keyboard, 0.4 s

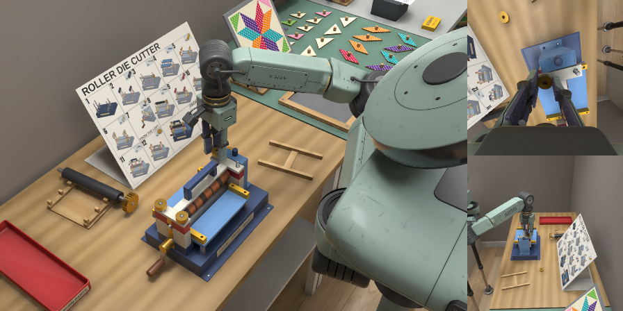R -34 842 920, 0 100 0, 62 0 -79, 25. Base. Camera 1022, 0 68 73, 100 -1 0

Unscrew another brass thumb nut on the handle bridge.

> q51 x4
